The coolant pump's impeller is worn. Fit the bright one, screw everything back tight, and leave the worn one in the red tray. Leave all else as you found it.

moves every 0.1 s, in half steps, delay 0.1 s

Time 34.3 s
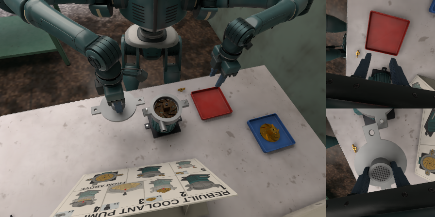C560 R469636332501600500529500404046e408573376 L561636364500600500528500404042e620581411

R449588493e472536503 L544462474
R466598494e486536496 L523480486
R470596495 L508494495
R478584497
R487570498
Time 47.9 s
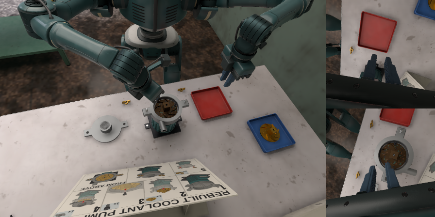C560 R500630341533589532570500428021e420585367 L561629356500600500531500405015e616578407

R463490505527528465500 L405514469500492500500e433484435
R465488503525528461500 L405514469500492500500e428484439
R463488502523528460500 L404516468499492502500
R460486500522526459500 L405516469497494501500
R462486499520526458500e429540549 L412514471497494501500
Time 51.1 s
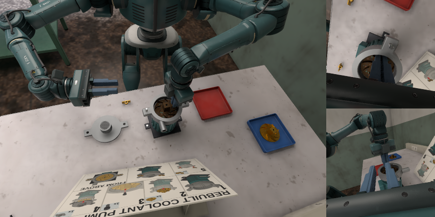C560 R472621341600500508508500400021e376615399 L519645342500600500542500409004e584579379

R559500505 L500458500
R586498508 L498446499
R595498507e536508456 L496452499499502502500
R587500506e533504460 L490466501493504514500
R566500505e527502470 L488480500487506527500
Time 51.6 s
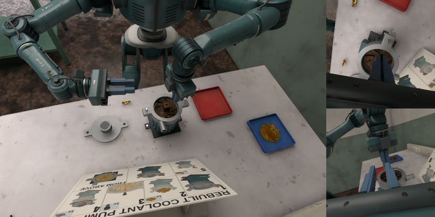C560 R488620342600500509509500400021e382617392 L519636342499600500542500409004e584575381

R537500502 L487486498485508538500
R513498502 L485486497485510541500
L484488499485510541500e559530527
L484488499485510541500e555528529
L484488499484510542500e552534529
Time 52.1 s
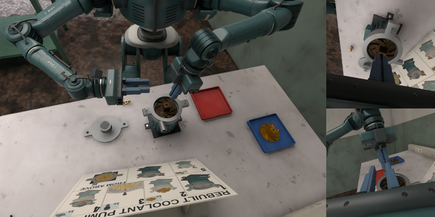C560 R497620343600500508508500400021e386617388 L515631342469594489535500406004e597580387

L484486499486510543500e549544527
L484484502487510542500e545548527
L484484502489510543500
L484484502489510543500
L486484500490510541500
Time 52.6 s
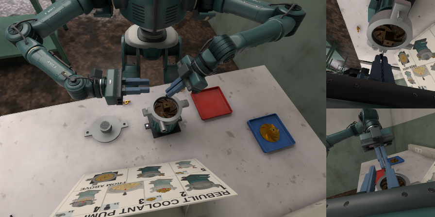C560 R497620343600500508508500400021e386618388 L511628342435574482526500403004e609591394

L486484503492510542500
L486482503492510542500
L488482504493510543500
L489482502493510543500
L488482504493508543500
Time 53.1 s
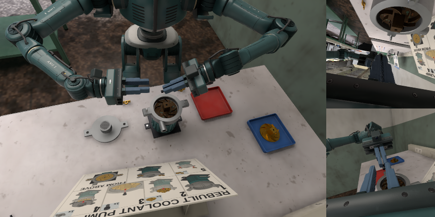C560 R497620343600500508508500400021e386618388 L508623342411542485517500401004e615606399

L490482505493508543500
L490480505495510544500
L491482503495510540500
L494488501497506527500
hold
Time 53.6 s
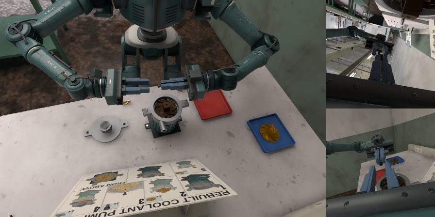C560 R497620343600500508508500400021e386618388 L505618343401505491509500400004e612626401

hold
hold
R512502500
R522502503
R527502503
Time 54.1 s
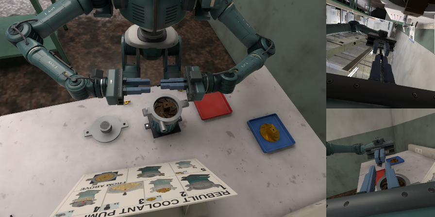C560 R498620343600500508508500400021e386618387 L505617343400500492508500400004e611629402

R525500502
R525500502
R525502502
R516502501
hold
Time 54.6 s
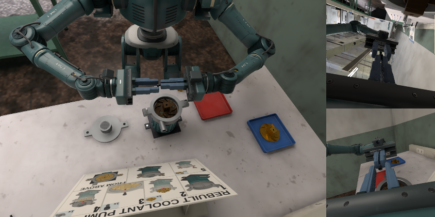C560 R505621344600500509509500400021e390619384 L505617343400500492508500400004e611629402

hold
R500500500500502500485
hold
hold
hold
hold
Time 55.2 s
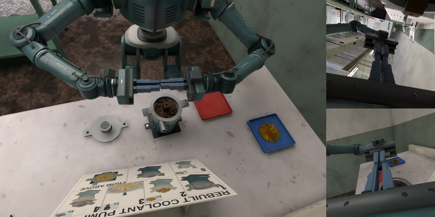C560 R505621344600500508508500400009e390619384 L505617343400500492508500400004e611629402

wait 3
L502500501500500500515
hold
L500500500
hold
R487500498
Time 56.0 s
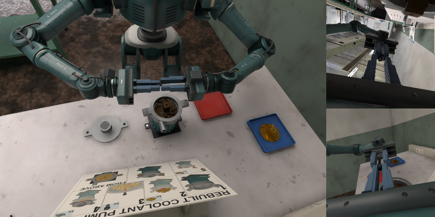C560 R505621344600500508508500400009e390619384 L505617343400500492508500400019e612629402

R466500497
R453500495499496504500
R451504494500490512500
R458508492498484525500e492454497 L500506500500498488524
R462512492495478537500e508440481 L501516496504496469500
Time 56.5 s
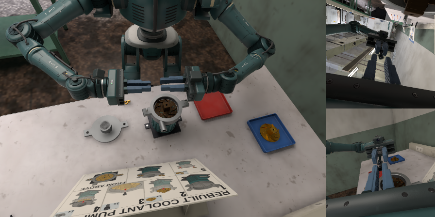C560 R497621343599504511511500401009e386617387 L505617343400500492508500400019e612629402

R463512490492472542500e520440473 L503520492505494453500
R462514489490472544500 L504522491506494447500
R460514488488472544500 L505524492507494445500
R460514488485472545500 L506524494507492445500
R461512486482472543500 L507522493507492445500
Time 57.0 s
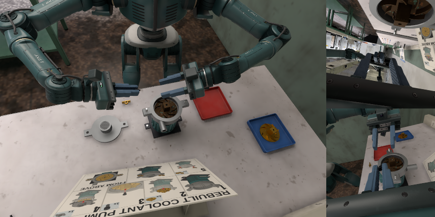C560 R487624340587539531533500406009e391603381 L505623342408538489513500401043e613608397

R460510484480470542500 L507522493509492446500
R459510483478470541500 L507520493509492446500
R459510483477472540500 L510518492511492447500
R459510483473472537500 L510518495511494447500e441434469
R458510480471472536500e528458494 L512518496511494447500e434438469
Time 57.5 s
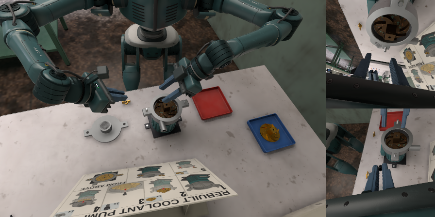C560 R476627336556573539557500418009e400592375 L507628340438577488520500402043e604589389

R458508480470470535500 L512516496511492447500e426442471
R458506477468472534500 L512514496513492447500
R458508477466472533500 L512514496513492447500
R459506475464472529500 L512512496513494447500
R461504475463472528500 L508508498510496459500
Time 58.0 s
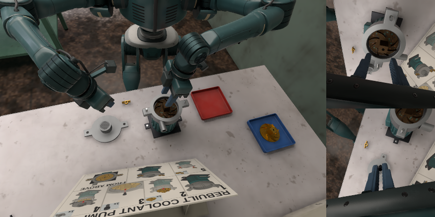C560 R465630330521595525576500435009e405583374 L510633339482598495526500404043e585575381

R461504472462472525500 L503504499506498480500
R471502479471478519500
R485500490486488510500
L500500500
R500500500500500500500
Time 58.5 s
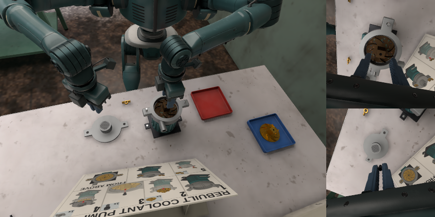C560 R457630324500600500588500453009e403579377 L511634339500600500528500404043e575573378

hold
hold
L499522502500498500500
L499544502
L500554500
L500546500500500500460
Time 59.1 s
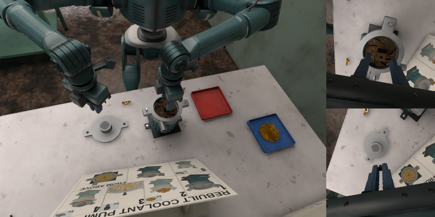C560 R457630324500600500588500453009e403579377 L511639339500600500529500404043e575575378

L500526500500500500460
L500510500500500500460
hold
hold
hold
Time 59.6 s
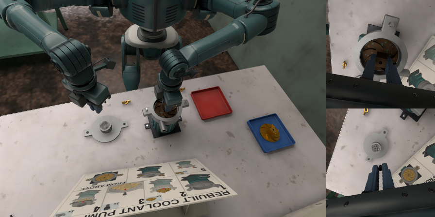C560 R457630324500600500588500453009e403579377 L511644339500600500529500404023e575578377

L501496503
L500474500
L502448501
L510432507500496500500e508462517
L525434514500488500500
L555456526500470500500
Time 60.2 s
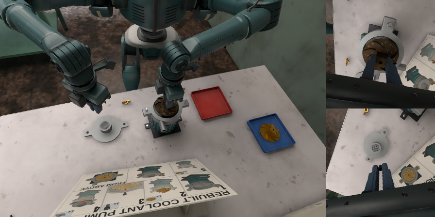C560 R457630324500600500588500453009e403579377 L511638339500600500529500404023e576574378

L580482538500454500500
L596498544500444500500
L596498546500442500500
L596504546501440498500
L595512545501440498500e578502563
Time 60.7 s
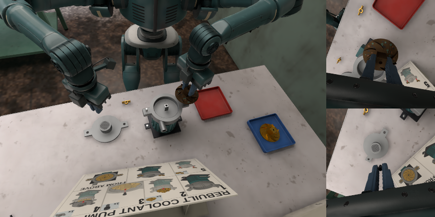C560 R457630324500600500588500453009e403579377 L532631348500600500565500424023e595569390

L590530542500442500500e572512561
L582548539500442500500e565522557
L570568536501442498500e553532544
L560580529501442498500e543538533
L552586527500442500500e536540529
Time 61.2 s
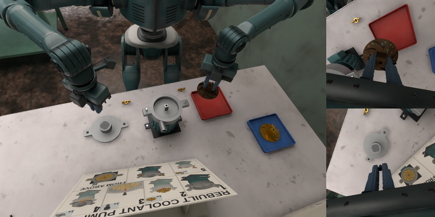C560 R457630324500600500588500453009e403579377 L554641359500600500595500468023e613574405

L547582523500446500500e536552526
L537568520500456500500
L529550514500468500500
L514526507500482500500
L505508503
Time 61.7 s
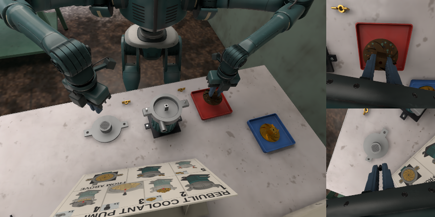C560 R457630324500600500588500453009e403579377 L565660364500600500599500511023e621585411

hold
hold
L501514498e501514496
L503530495e503526495
L505538496e502526494
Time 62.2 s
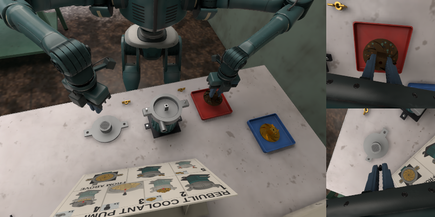C560 R457630324500600500588500453009e403579377 L566662365500600500599500513023e621586411

L502536497
L500532500
L500530500500500500520
L500518500
hold
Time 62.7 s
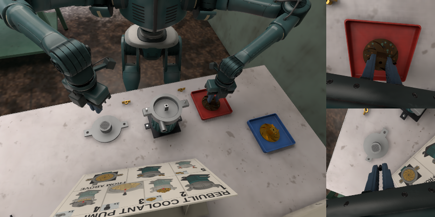C560 R457630324500600500588500453009e403579377 L567672364500600500599500513026e621591409

hold
L500494500
L500474500
L504450498500500500504
L529442485500496500500
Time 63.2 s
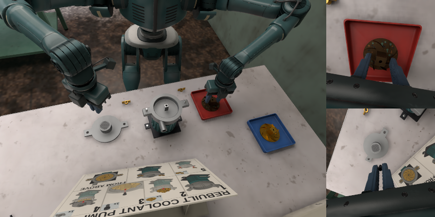C560 R457630324500600500588500453009e403579377 L567671364500600500599500513043e621591409

L557450468500490500500
L578472453500486500500
L589492448501482498500
L594502447501482498500e505502508
L594502447500482500500
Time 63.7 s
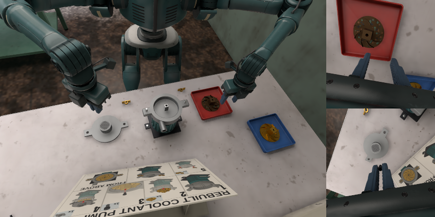C560 R457630324500600500588500453009e403579377 L582661355500600500597500523047e624590415

L594500447498482499500
L594502447499482497500
L595502445499482497500
L594502444500482500500
L593500446498482499500
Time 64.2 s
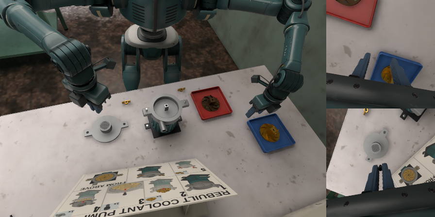C560 R457630324500600500588500453009e403579377 L606661341500600500592500538047e623591413

L589500448498482499500e475502458
L575500458499486497500
L555500467499490497500
L529500481
L510500492498498499500
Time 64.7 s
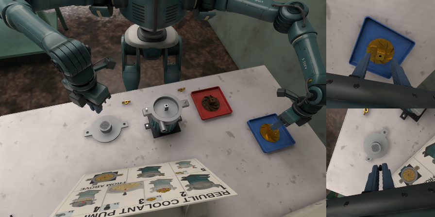C560 R457630324500600500588500453009e403579377 L627661330500600500586500551047e618593403

hold
hold
L497516498500502500500
L494532498500506500500
L494538498
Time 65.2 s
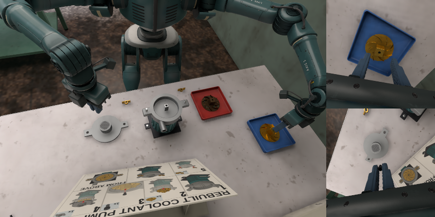C560 R457630325500600500588500453009e403579377 L628662329500600500586500551047e617594402

L496534499500504500500
L498530499
L500528500
L500518500
hold
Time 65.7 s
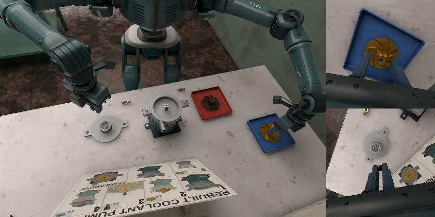C560 R457630324500600500588500453009e403579377 L627671328500600500588500548047e616598401

hold
L500500500500500500460
L500500500500500500460
L500500500500500500460
L500500500500500500464
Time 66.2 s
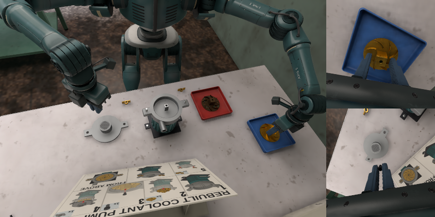C560 R457630324500600500588500453009e403579377 L627672328500600500588500548036e616598400

hold
hold
L500494500
L500472500
L494446498
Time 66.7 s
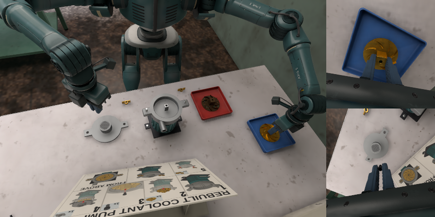C560 R457630324500600500588500453009e403579377 L627672328500600500588500548023e616598400

L470432502
L445430504500502500500
L419440507500504500500
L404452509500506500500
L394458509502506501500e493470500
